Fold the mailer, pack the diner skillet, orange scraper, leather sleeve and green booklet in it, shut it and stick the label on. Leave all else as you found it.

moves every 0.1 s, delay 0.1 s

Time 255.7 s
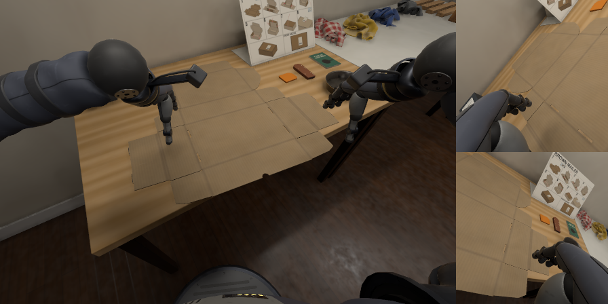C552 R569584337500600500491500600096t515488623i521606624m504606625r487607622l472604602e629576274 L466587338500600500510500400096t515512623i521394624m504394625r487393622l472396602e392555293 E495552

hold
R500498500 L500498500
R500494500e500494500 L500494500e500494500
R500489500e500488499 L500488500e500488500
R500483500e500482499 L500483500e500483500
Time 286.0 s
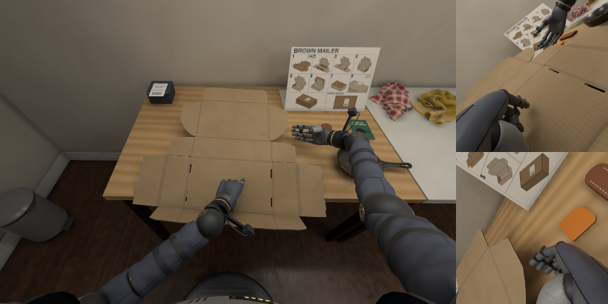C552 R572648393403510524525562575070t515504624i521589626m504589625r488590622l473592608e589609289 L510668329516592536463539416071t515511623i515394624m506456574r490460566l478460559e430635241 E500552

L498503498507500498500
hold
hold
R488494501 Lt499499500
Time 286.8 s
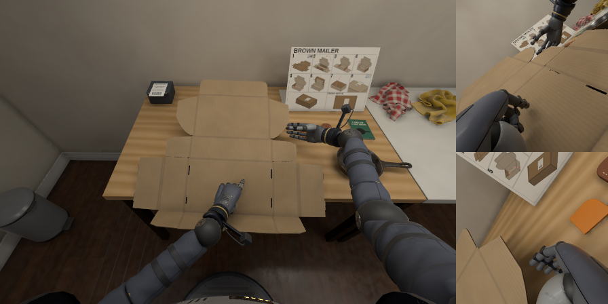C552 R562644394403510524525562575070t515504624i521589626m504589625r488590622l473592608e585614285 L510669328519588544464548420074t516514622i515394624m506456574r490460566l478460559e430635236 E500552

R469499501
R481490501 Lt499497501
R492484500 L499501502499499500500t498496501
R499488500 L500500505492499503500
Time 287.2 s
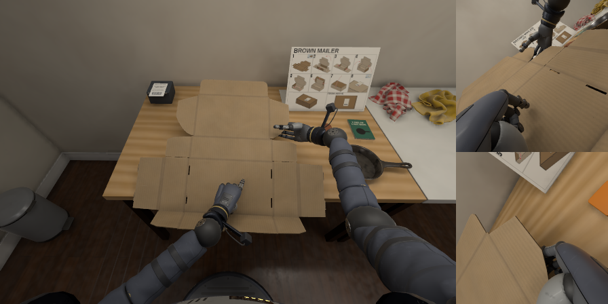C552 R552643394404510524525562575070t515504624i521589626m504589625r488590622l473592608e582616284 L510669328519588544465548420074t516514622i515394624m506456574r490460566l478460559e430635235 E500552

L502498508485500507500t498497500
L503497508481500509500
L503497507481500509500t501502500
Ri501500499 L502499504483501507500
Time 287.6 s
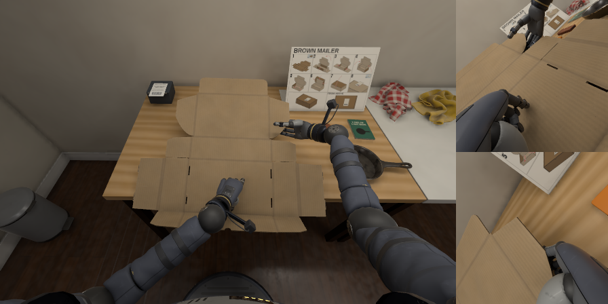C552 R551640394404510524525562574070t515504624i521589626m504589625r488590622l473592608e583616283 L510669330511596526462529412069t514510623i515395624m506456574r490460566l478460559e431634247 E500552

L501502503486501506500
L500505503488500505500i501499500
L500508503489500505500
L499510503489500505500e507496517
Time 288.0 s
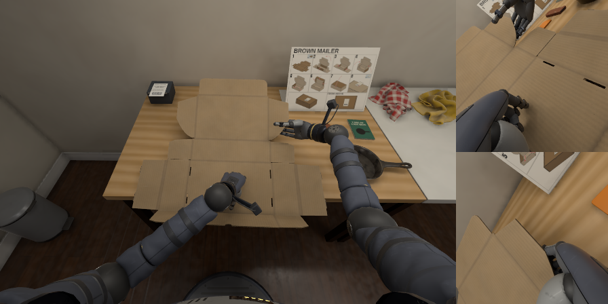C552 R551640394403510524525562575071t515504624i521591625m504589625r488590622l473592608e583616284 L511668331503600507460507408072t515512623i514394623m506456574r490460566l478460559e436633258 E500552

R500498498502500500500i500497501 L499510502489500505500
R501490485509496499500 L499509501
R502482470517492498500i501495501e512515470
R502477459521490497500 Li503502501
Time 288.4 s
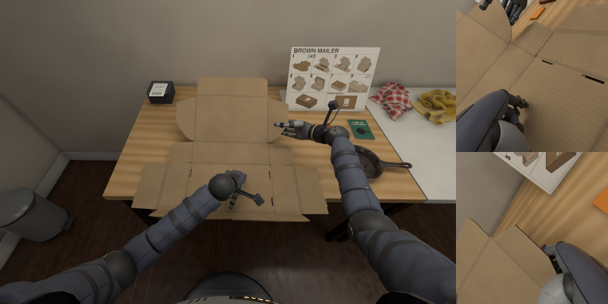C552 R552638391403509523524558578072t515504624i521592625m504589625r488590622l473592608e584618280 L511669332498600496460496408072t515512623i514393623m506456574r490460566l478460559e438631263 E500552

R501476454522490497500i501494501
R501480452522490497500i500494501
R500485451523490497500
R500494449524489498500 Li502501501
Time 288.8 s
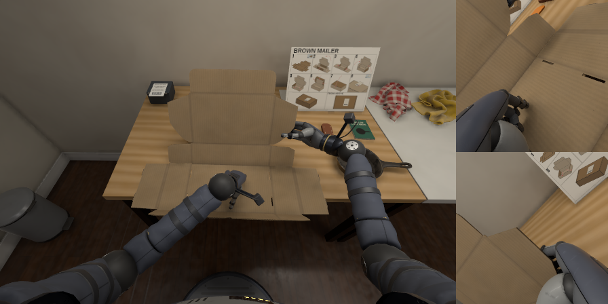C552 R552628372401509512514528595071t515504624i522590626m504590625r488590622l473592608e589625263 L510670332498600496460495408072t515512623i515394624m506456574r490460566l478460559e438631263 E500552

R501503448525489499500i500496500
R502511448526489500500i499496500
R502515451525490501500t500505500i499500500m500496500r500496500l500495501
R501516461521492501500t500506500i499502500m500495500r500495500l500494501
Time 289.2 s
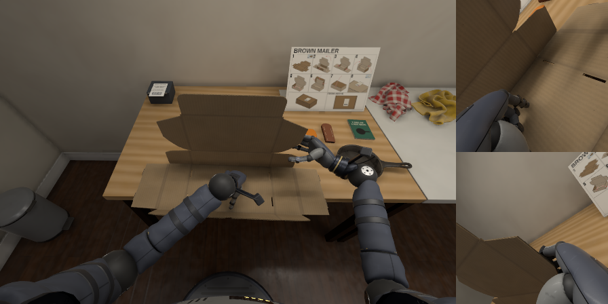C552 R553628348400510500499490600070t515504624i522588626m504590625r488590622l473592608e586631247 L510670332498600496460495408072t515512623i516393623m506456574r490460566l478460559e438631263 E500552

R500511475515495500500t500506500i500503500m500499500r500500499l500494500
R499492502502500495500t500505500m500502500r500502500l500496500 Li501503501
R496472526489505490500t500501500m500499500r500499500l500501500
R494461536484506486500t501510500i500495500m500496500l500501500
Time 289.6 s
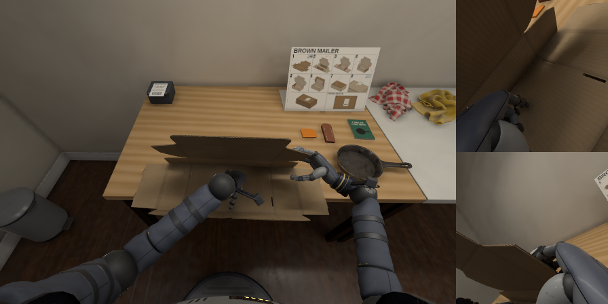C552 R553631338401512496493471595064t515511624i521591626m504588625r487589621l472585609e583632242 L510670332498600496460495408072t515512623i516393623m506456574r490460566l478460559e438631263 E500552

R491457536485506482500t501520498i500489500m500492499r500497500
R484456533488507479500t502530494i500484500m500490499r500496500l500498500
R475457527490507478500t502525494i500487500m500492499r500495500e524476541 Li501504502
R467458520493506477500i500491499r500495500l500499500e513476548 Li501504501
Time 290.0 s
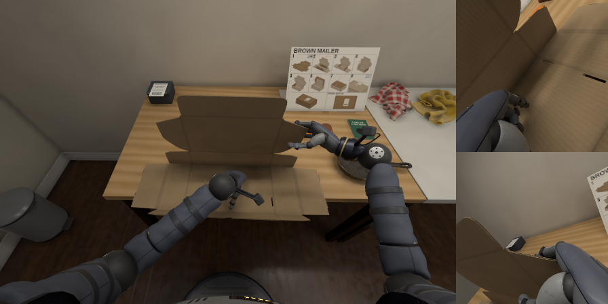C552 R549614353407537499497493600037t516530622i521581626m504582625r487586621l472585609e597624254 L510670332498600496460495408072t515512623i515394623m506456574r490460566l478460559e438631263 E500552

R463459515496505476500t500503499i500496499r500495500l500501500e504474553
R461462511498503477500r500499500
R459465507500501478500t500498501r500503500
R459470505500501481500t501500500l500499500
